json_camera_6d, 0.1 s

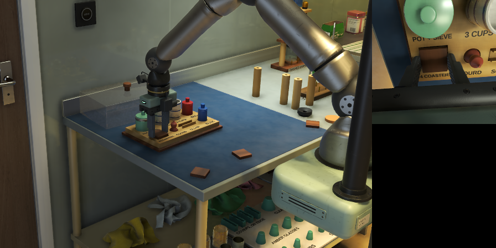R -84 21 1738, -2 92 39, 71 -26 65, 43. Camera 738, 3 -92 -39
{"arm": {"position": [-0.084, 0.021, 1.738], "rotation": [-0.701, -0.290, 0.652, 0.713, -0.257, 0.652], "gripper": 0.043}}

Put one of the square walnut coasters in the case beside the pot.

{"arm": {"position": [-0.084, 0.024, 1.739], "rotation": [-0.701, -0.291, 0.652, 0.713, -0.257, 0.652], "gripper": 0.037}}
